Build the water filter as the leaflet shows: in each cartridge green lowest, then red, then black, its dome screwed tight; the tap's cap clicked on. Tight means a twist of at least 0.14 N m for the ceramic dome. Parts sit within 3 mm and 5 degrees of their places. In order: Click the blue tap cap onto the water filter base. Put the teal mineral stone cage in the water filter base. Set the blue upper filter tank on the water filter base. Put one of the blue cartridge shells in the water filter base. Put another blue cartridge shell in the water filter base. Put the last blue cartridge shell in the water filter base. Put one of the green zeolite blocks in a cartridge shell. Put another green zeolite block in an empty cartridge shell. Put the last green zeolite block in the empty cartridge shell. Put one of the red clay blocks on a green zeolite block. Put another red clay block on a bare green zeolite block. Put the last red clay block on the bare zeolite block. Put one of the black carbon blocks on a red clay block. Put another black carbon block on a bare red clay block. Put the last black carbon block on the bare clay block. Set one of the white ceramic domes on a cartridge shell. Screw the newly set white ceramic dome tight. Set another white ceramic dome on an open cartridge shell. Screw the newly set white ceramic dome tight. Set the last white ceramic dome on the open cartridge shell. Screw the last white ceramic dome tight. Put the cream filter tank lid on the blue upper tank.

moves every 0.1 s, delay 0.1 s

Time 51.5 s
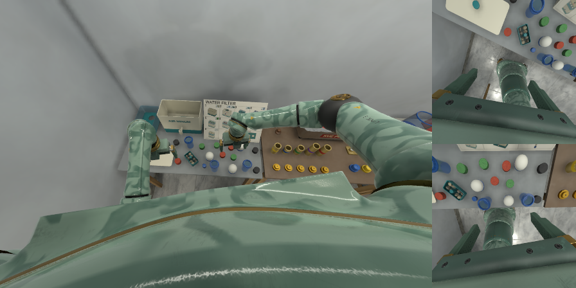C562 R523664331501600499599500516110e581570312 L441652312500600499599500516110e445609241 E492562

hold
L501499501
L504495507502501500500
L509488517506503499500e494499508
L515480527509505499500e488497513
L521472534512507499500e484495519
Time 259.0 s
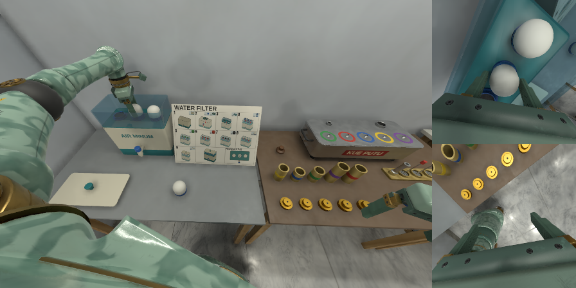C549 R607593272500600499592500461110e637538207 L405600389500600500532500405065e402541316 E524548

L500499499500447499500e498494500
L500500499500446500500
L500500500500446500500
L500500500499446499500
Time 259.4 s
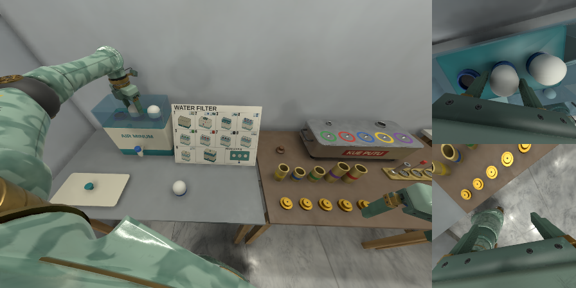C549 R607594272500600499592500461110e637538207 L405599389500600500593500464065e401539316 E524548

L500499500499446499500
L500499499499447499500
L500500499500447500500
L499500499500446500500
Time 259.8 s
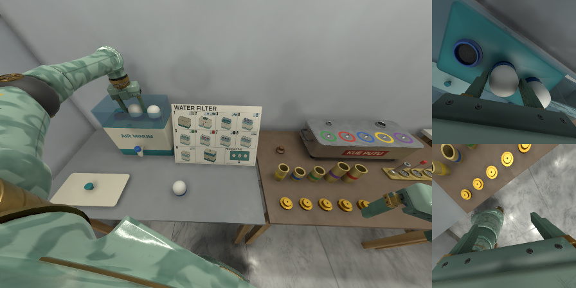C549 R607594272500600499592500461110e637538207 L405599389501600500595499530065e402539316 E524548

L499500500500450500500e500494500
L500499500500467499500
hold
L500499499500498500500
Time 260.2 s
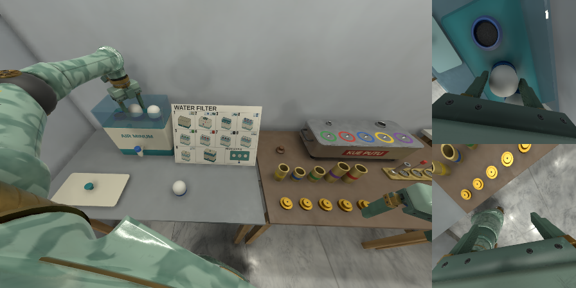C549 R607594272500600499592500461110e636538207 L405599389500600501556499583065e401537316 E524548

hold
hold
L499500500500500500460
L499500500500500500460
L500500500500500500460
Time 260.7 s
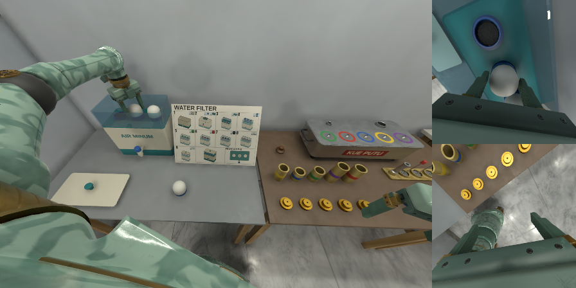C549 R607593272500600499592500461110e637538207 L405599389500600501555499583056e401537316 E524548

L500500499500501500490
L500500499500502500490
L500504500500508500490
L500507500500517500500
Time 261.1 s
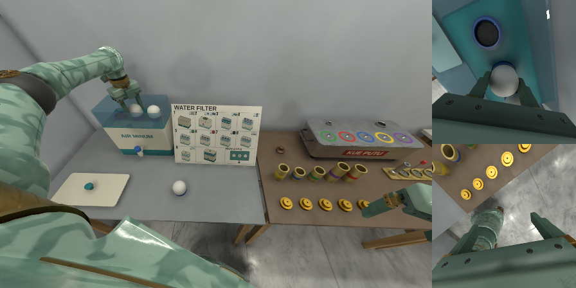C549 R607594272500600499592500461110e637538207 L405599389500600501557499582056e401537316 E524548

L500508500500533500500
L500508500500548500500
L500508500500556501500
L500508500501557501500
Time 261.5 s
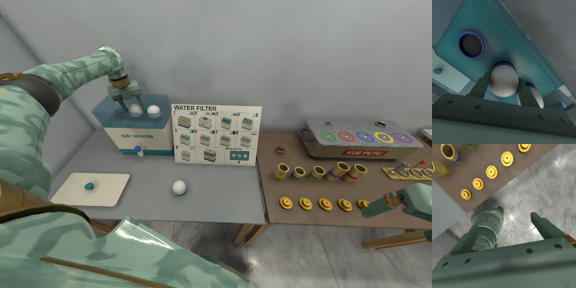C549 R607594272500600499592500461110e636538207 L405599389501600500590499543056e402538317 E524548

L500508500501558500500
L499508500500557501500
L499508499500557501500e501503501
L499508500500558501500e502502501
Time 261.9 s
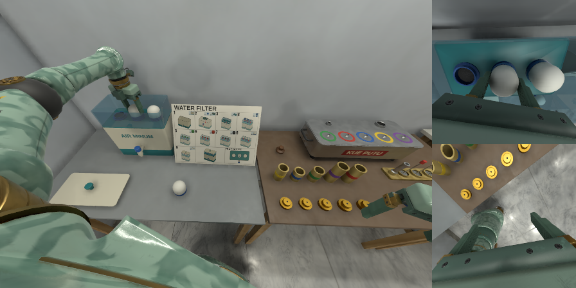C549 R607594272500600499592500461110e636538207 L405600389501600500593499463056e402540317 E524548

L499508500500558501500
L499508500501557501500
L499508500501557501500
L499508500501557501500
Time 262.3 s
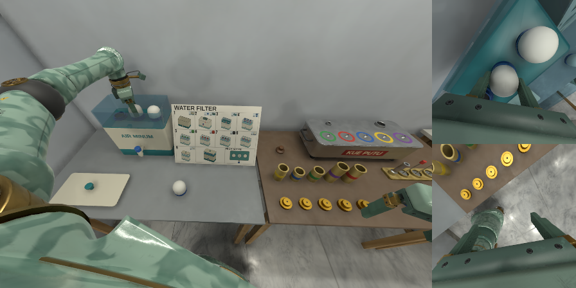C549 R607594273500600499592500461110e636538207 L405600389501600500537499407056e402541317 E524548

L499508500501557501500
L499507500501557501500
L499507500501558501500e498502498
L499507500501558501500
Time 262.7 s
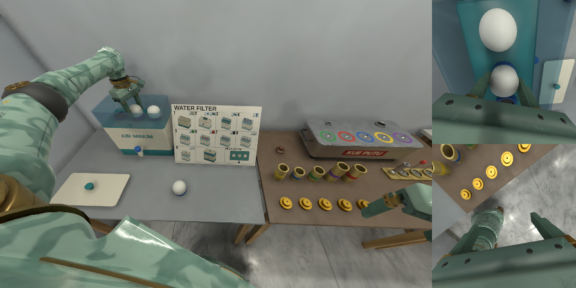C549 R607594272500600499592500461110e636538207 L405600389501600499468499405056e403543317 E524548

L499507500501557501500
L499507500501557500500
L499507500501557500500
L499507500501558500500
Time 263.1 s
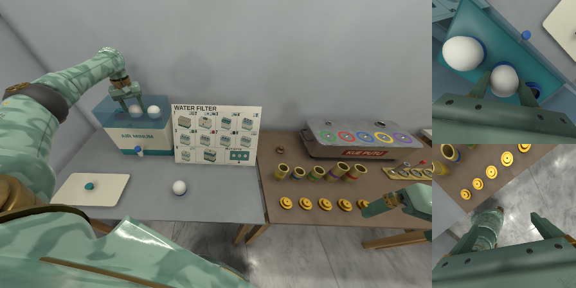C549 R607594272500600499592500461110e636538207 L405600389499600499405499468056e402543317 E524548

L499507500501558500500
L499507500500554500500e499502499
L499507500500534500500
L499507500500514500500
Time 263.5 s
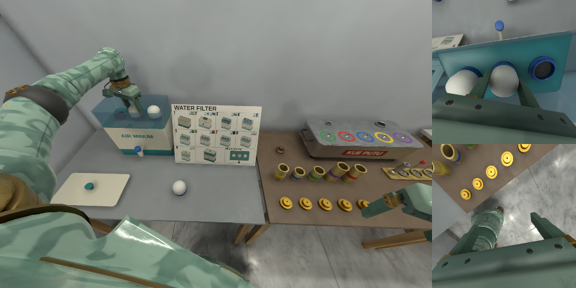C549 R607594272500600499592500461110e636538207 L405600389499600500407500537056e402544317 E524548

hold
hold
L499504500500500500510
L499501500
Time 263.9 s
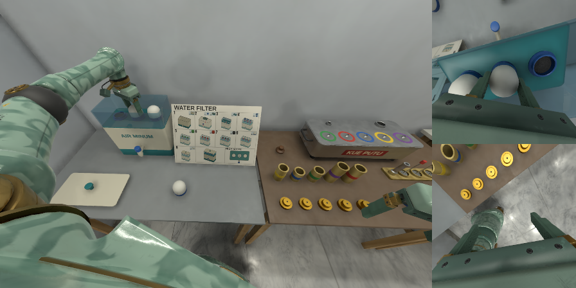C549 R607594272500600499592500461110e636538207 L405600389500600500412500548056e402544317 E524548

L499500500
L500498500500497500500
L501498500500479500500
L501499500500459500500
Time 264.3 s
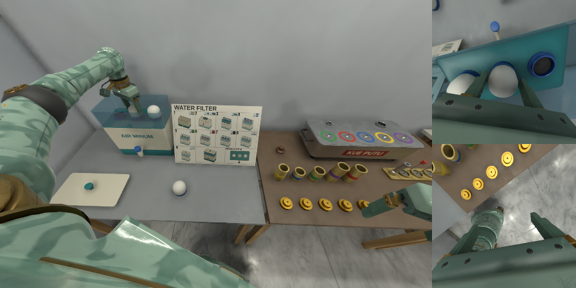C549 R607593272500600499592500461110e637538207 L405600389499600500410500544066e402544316 E524548

L500500500500448500500
L500500499500446500500
L500500499499447499500
L500500499499447499500
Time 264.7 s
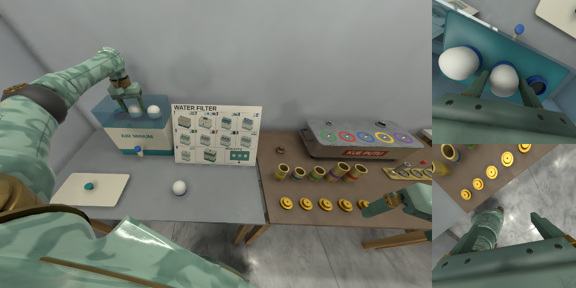C549 R607593272500600499592500461110e637538207 L405600389499600500404499473066e402544316 E524548

L500500500499446500500
L500500500500446500500e499494500
L500499499500446500500
L499499499500446500500
